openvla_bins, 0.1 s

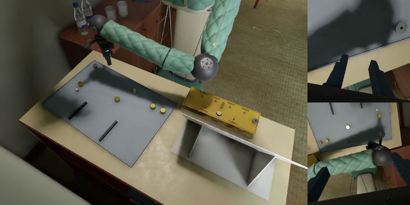R -226 -374 624, -1 57 82, -85 -43 30, 110. L -244 -226 1054, 0 58 82, -40 -75 53, 38. Camera 1660, 1 -58 -82

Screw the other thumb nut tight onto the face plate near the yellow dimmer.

128 128 128 128 128 128 255 111 122 134 128 126 125 88
